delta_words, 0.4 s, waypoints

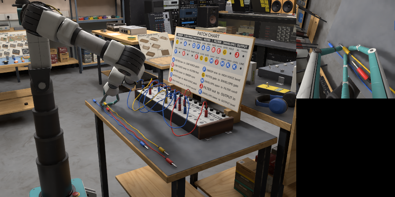R -259 591 1597, -33 73 60, 34 69 -64, 25, tips 0 -19 199, 16 9 199, -16 9 199. Base. Camera 607, -1 34 94, 100 2 0

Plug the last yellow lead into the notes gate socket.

R down 6 tipaway 0 close 4t500503500i497499500m503499500 B500500500
